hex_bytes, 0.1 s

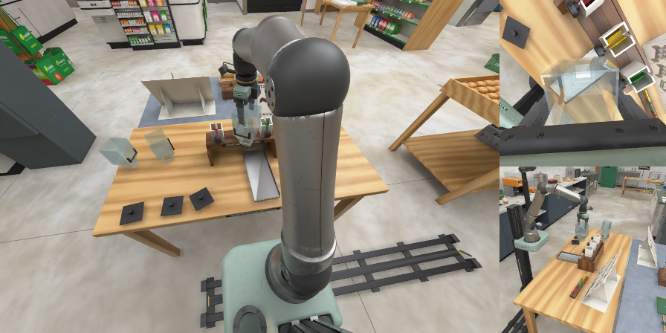R -12 393 554, 0 100 -1, 38 1 92, 90. Base. Camera 741, 0 80 60, 100 0 0

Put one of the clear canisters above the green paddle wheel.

7868F47AC7F880571B466800800800
